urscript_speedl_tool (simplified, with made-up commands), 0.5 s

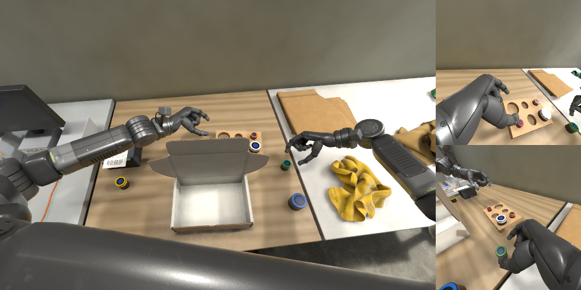R 274 580 328, -55 74 -39, -58 1 82, 29, tips 15 17 124, 15 77 125, 6 43 74, -10 40 66, -21 39 60. L -43 518 418, 82 57 -2, -4 2 -100, 33, tips 15 -14 124, 15 -80 125, 7 -44 74, -10 -40 66, -21 -39 59. Base. Head 8 57. Camera 1448, 0 84 54, 100 0 0

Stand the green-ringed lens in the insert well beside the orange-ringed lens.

right: speedl(in_tool([0.001, 0.000, 0.000, 0.00, 0.00, 0.00]), a=5)
right: rq_move(178)
right: set_thumb([0.000, 0.000, 0.000])
right: set_index([0.000, 0.000, 0.000])
right: set_middle([0.000, 0.000, 0.000])
right: set_ring([0.000, 0.000, 0.000])
right: set_little([0.000, 0.000, 0.000])
left: speedl(in_tool([-0.047, 0.077, -0.192, 0.49, 0.04, -0.47]), a=5)
left: rq_move(167)
left: set_thumb([0.000, 0.000, 0.000])
left: set_index([0.000, 0.000, 0.000])
left: set_middle([0.000, 0.000, 0.000])
left: set_ring([0.000, 0.000, 0.000])
left: set_little([0.000, 0.000, 0.000])
set_base([0.000, 0.000, 0.000])
set_head([0.00, 0.00])
